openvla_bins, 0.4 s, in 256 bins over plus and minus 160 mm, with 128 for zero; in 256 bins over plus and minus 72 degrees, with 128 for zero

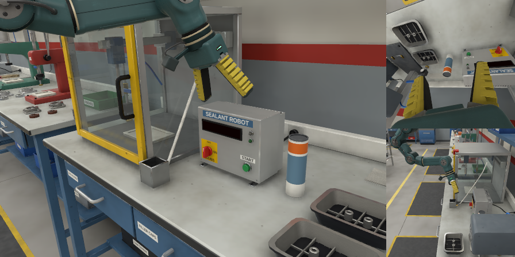R 74 -70 677, 44 81 39, -67 1 74, 92. Base. Camera 443, -5 -95 -32

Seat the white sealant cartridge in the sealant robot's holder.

128 128 128 128 128 128 255 202 84 144
